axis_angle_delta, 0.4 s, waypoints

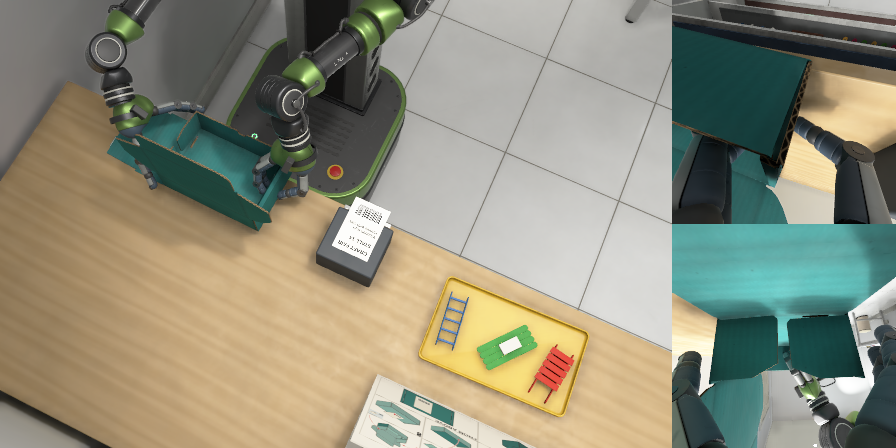R 486 -80 43, 1 79 -61, -100 0 -1, 126, tips 0 -96 132, 12 95 133, -12 94 134. L 482 138 34, 44 -21 -87, 3 98 -22, 20, tips 0 17 141, 12 -21 144, -12 -20 144. Base. Camera 954 470 1489, -30 -12 -95, -43 90 2

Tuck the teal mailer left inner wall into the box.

right position: 0.1 1.7 0.0; rotation: 0.51 -0.72 0.46 1.1; thumb: 0.0 0.0 0.0; index: 0.0 0.0 0.0; middle: 0.0 0.1 -0.1
left position: 0.1 0.3 0.4; rotation: -0.20 0.41 -0.89 0.8; gripper: 0.5; thumb: 0.0 -1.2 -0.2; index: 0.0 1.2 -0.2; middle: 0.0 1.2 -0.2
base: 0.0 0.0 0.0
